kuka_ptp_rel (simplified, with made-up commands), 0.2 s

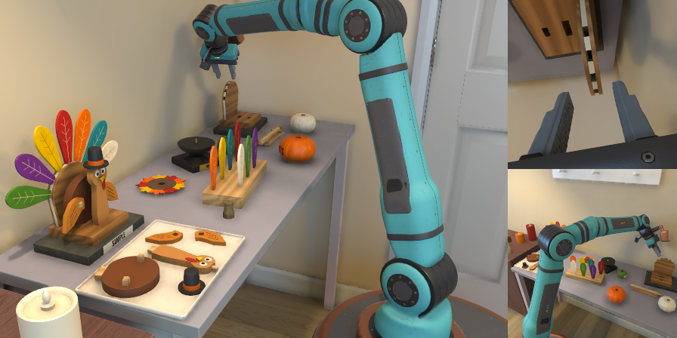R joints 27 14 85 -36 64 69, 728 -477 194, 2 -61 -79, 100 8 -3, 40. Base. Camera 109 1137 556, 28 -88 -37, -95 -31 2

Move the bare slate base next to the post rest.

PTP_REL {A1 0.44, A2 0.52, A3 0.10, A4 -0.49, A5 -0.72, A6 1.06}
